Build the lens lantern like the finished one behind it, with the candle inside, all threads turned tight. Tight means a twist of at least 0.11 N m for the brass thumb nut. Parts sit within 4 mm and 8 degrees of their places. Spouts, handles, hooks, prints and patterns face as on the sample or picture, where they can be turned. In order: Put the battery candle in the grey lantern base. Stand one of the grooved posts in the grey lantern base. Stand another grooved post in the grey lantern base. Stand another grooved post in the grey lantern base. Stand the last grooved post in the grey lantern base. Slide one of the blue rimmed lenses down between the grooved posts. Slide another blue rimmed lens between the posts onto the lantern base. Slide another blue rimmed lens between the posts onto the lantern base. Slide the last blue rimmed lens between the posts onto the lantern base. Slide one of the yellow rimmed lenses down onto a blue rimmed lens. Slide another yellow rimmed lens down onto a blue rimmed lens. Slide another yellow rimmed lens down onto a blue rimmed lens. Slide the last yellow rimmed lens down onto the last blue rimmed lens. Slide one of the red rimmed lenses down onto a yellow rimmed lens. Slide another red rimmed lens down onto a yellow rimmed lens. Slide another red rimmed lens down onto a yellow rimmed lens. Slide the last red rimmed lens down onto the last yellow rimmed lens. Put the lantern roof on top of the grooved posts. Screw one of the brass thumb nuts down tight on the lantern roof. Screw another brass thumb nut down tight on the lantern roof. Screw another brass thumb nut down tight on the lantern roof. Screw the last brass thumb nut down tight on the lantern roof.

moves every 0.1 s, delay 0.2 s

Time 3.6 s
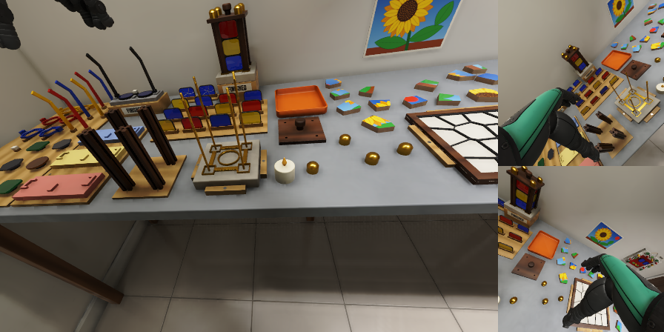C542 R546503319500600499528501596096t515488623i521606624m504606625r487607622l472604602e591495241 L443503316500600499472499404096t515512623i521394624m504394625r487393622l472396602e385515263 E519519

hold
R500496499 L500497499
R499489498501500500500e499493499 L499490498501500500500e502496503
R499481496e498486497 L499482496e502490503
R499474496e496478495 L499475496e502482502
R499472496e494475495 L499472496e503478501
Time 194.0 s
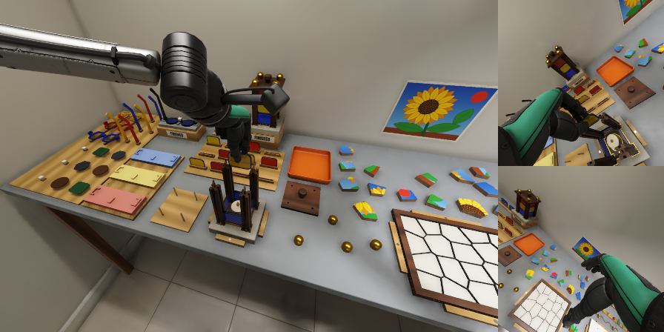C543 R602514296500600500513500599096t515488623i521606624m504606625r487607622l472604602e628526220 L492570329500600500472500404000t515463624i524448626m506449626r490457556l478458551e405504279 E509533

L500507499
hold
hold
hold
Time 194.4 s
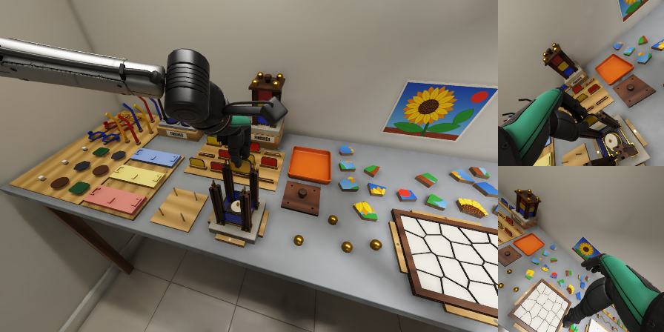C543 R602514296500600500513500599096t515488623i521606624m504606625r487607622l472604602e628526220 L492573329500600500472500404000t515463624i524448626m506449626r490457556l478458551e406505280 E509533

L499508500498500500500t501490497
L499516501494500502500t501491497i498505498m500505497
L500523503484500505500t500492498m500505498e516504513
L501523506474500508500i499504499m500504498r500500501l500500501e527504519
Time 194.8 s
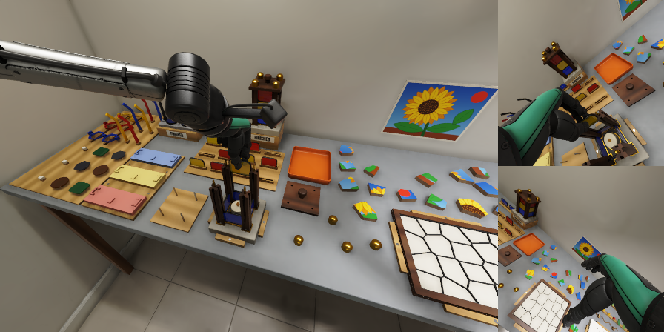C543 R602514296500600500513500599096t515488623i521606624m504606625r487607622l472604602e628526220 L492577329498600494472494404000t515463624i524448625m506449626r490457556l478458551e406506281 E509533

L502524507470500509500t500492498i499503499
L503524505473500508500t501492498l501500501
L501523502483500505500m500503499r500500501
L500519500i500502499m500502499
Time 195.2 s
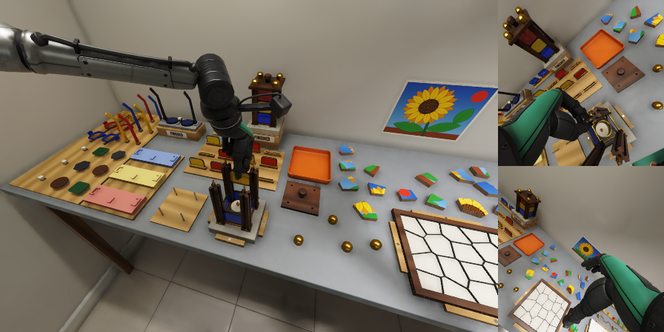C543 R602514296500600500513500599096t515488623i521606624m504606625r487607622l472604602e628526220 L493587329488589457475455414002t515466625i523449625m506449625r490457557l478458552e417510289 E509533

L499511499r500500501l500501501
hold
Lt501491497
L500500500
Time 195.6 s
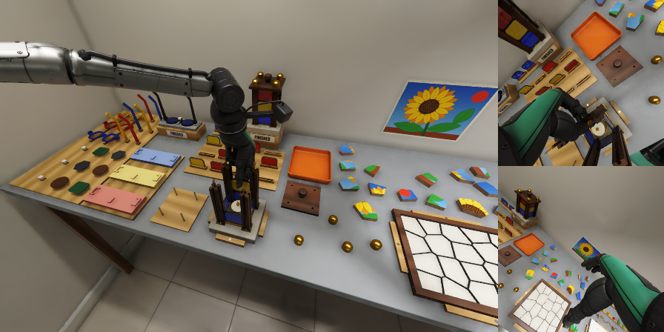C543 R602514296500600500513500599096t515488623i521606624m504606625r487607622l472604602e628526220 L493590329488588455475453415003t515465625i524448625m507448626r490458558l478459553e419513292 E509533

Lr500500501
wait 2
Lt500495499i500501500m500501500
Lt500501500i500501500m500501500r500500499
Li500499500m500499500
Lt500501500i500498500m500498500
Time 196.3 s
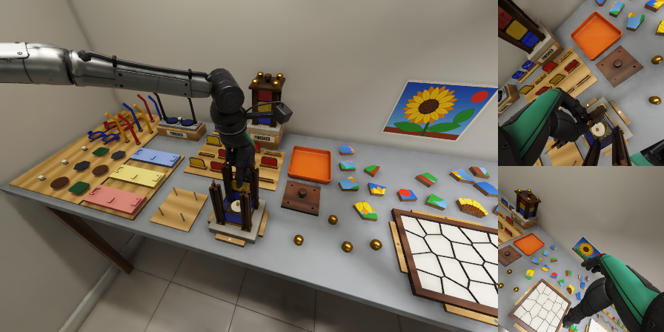C543 R602514296500600500513500599096t515488623i521606624m504606625r487607622l472604602e628526220 L493591329488588455475453415003t515466625i524448626m507448626r490458559l478459553e419513291 E509533

Lt500501500i500497500m500497500
Lt500502500i500496500m500496500
Lt500507499i500489500m500489500r500501502l500500502
Lt500509499i500487500m500487500r500501505
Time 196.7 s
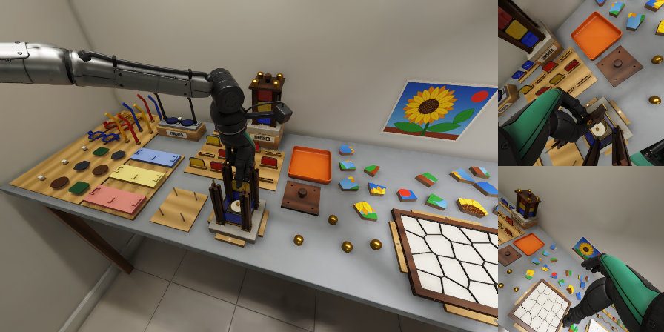C543 R602514296500600500513500599096t515488623i521606624m504606625r487607622l472604602e628526220 L493591329488588455475453415007t515468625i524446626m507446625r490458558l478459553e419513292 E509533

Lt500505499r500500504l501502503
Lt500501500r500500503l501502503
Lr500500502l501501503
Lr500500502
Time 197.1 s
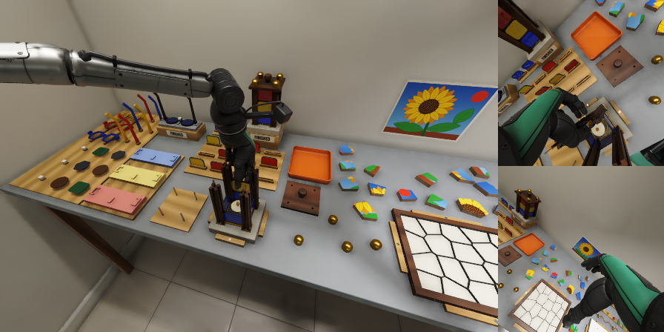C543 R602514296500600500513500599096t515488623i521606624m504606625r487607622l472604602e628526220 L493591329488588455475453415028t515475624i524433625m507433625r490458563l479461556e419513292 E509533

Lr500500502l500500502
hold
L500494500r500501501
L500483500r500501501
L500471500e498488494
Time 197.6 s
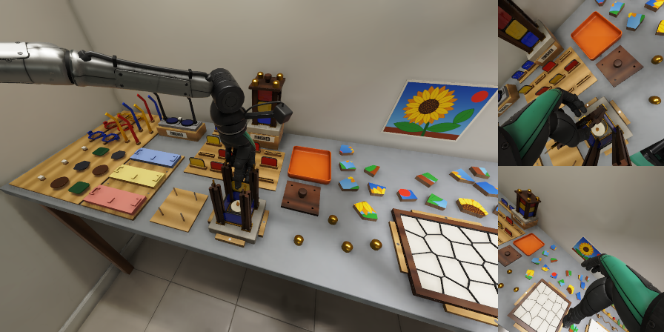C543 R602514296500600500513500599096t515488623i521606624m504606625r487607622l472604602e628526220 L493590329487588455475453415027t515474625i524432625m507432625r490459565l478461559e419513291 E509533

L500462500e499485493
L500458500e500485493
L500458501e498487493
L500470503500500500500e500492496
